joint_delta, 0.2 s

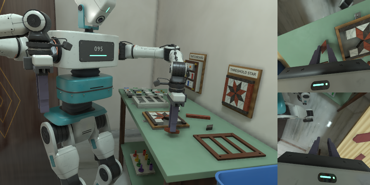R joints 129 83 -110 133 -73 101 -25, 300 -330 180, 0 0 -100, 97 -25 0, 33. L joints 93 25 -102 82 94 -80 100, 519 124 45, 0 0 -100, -69 73 0, 26. Torso joints 342. Base. Camera 905 -571 392, -63 74 -25, 75 66 6

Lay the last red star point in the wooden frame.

R500500500501500500501500 L522522514528512475485474 B500500500
